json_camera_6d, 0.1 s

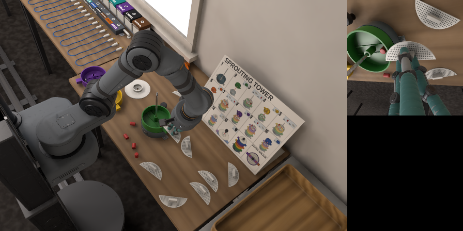R -1 56 1187, -28 34 90, 87 49 8, 14. Base. Camera 1092, 8 -60 -80
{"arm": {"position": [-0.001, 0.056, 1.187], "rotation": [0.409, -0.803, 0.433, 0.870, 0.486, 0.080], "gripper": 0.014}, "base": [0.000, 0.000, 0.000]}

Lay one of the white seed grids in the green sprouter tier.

{"arm": {"position": [-0.013, 0.010, 1.209], "rotation": [0.402, -0.810, 0.427, 0.873, 0.480, 0.089], "gripper": 0.009}, "base": [0.000, 0.000, 0.000]}
